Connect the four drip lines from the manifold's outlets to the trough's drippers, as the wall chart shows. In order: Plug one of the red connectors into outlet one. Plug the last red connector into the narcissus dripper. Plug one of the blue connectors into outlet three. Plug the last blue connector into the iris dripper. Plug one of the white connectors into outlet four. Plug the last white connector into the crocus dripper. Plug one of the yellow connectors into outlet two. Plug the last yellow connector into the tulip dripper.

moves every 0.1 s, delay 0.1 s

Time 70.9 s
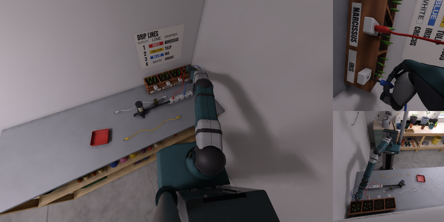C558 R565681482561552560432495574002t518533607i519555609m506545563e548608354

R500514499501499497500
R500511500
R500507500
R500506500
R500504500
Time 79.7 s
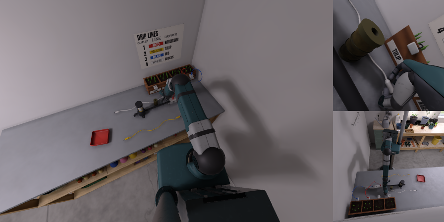C558 R494721428522596517442499581015t517526606i517567607m506544574e517598350

hold
Ri500495500
R501502499t500502500
Ri500496500
Rt500502500i500496501
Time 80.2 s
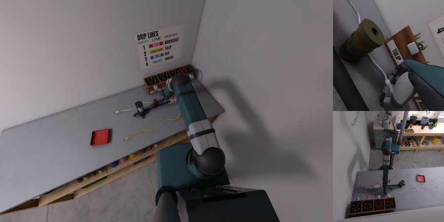C558 R495721428522596517442499581007t517531606i518561607m507544574e517597350

Rt500503500i500496501
Ri500501501
Rt501503498i501497498m500500499
Rt501507496i501493496m500500497
Rt502510494i502489494
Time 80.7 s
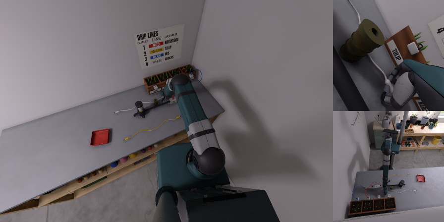C558 R495721428522596517442499581003t517534606i519559607m507544573e517597350

Rm500500497
Rt502510496i502490496m500500497
Rt501510496m500500497
Rm500500497
Rt501510495m500500497
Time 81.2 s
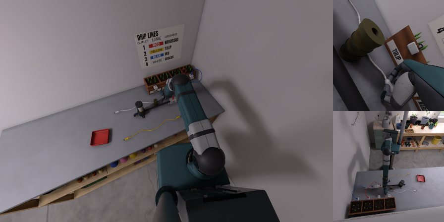C558 R495721428522596517442499581002t518535606i519558607m507544568e517597350

R500500500
R500492500m500500497
R499481500t501509496i501491496m500500497
R497468499500499500500t501505498i500495498
R495458498t501503498i500496498m500501498
